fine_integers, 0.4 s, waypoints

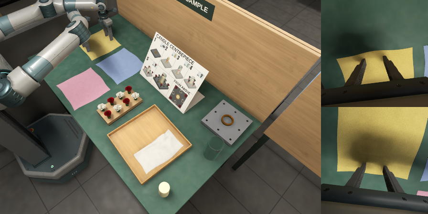R 596 140 17, 1 -1 -100, -2 -100 1, 56. L 791 139 14, -1 0 -100, -1 -100 0, 56. Base. Camera 211 -1109 1078, 36 40 -84, 75 -66 1
59603,14022,1693,31354,-286,84,5600,79133,13900,1420,31375,-158,-85,5617,0,0,0

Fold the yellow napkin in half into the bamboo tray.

59642,13959,1484,31355,-285,84,5600,79122,13794,1177,31374,-161,-83,5617,0,-4,2
